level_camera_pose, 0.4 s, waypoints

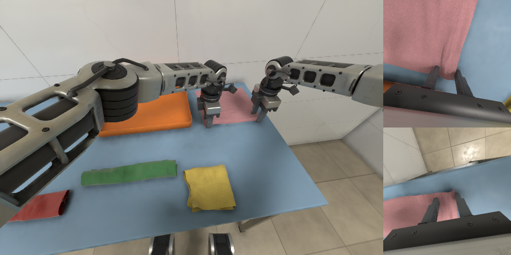R 271 429 443, 0 100 2, 15 2 -99, 39. L 64 429 413, 0 100 2, 15 2 -99, 37. Base. Head 0 49. Camera 442, 0 75 66, 100 0 0
R568607361500600502515502401039 L516607353500600502515502401037 B500500500 E500500

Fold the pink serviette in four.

R568608362500600502515502401031 L516608354500600501515501401029
